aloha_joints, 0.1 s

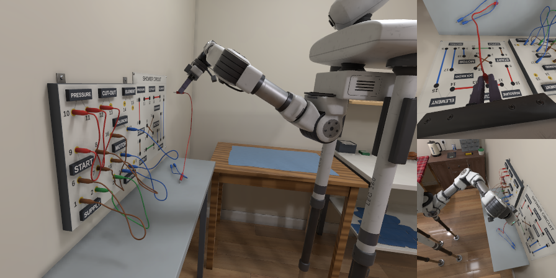R joints -13 117 76 92 -81 -101 -86, 749 -289 1202, 58 9 -81, -15 99 0, 11. Torso joints 645. Base. Camera 615 773 1247, 0 -97 -24, -100 -1 6
[-0.223, 2.033, 1.328, 1.597, -1.411, -1.770, -1.501, 0.10, 0.645, 0.000, 0.000, 0.000]

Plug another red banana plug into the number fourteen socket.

[-0.198, 2.058, 1.232, 1.490, -1.421, -1.778, -1.288, 0.00, 0.646, 0.000, 0.000, 0.000]
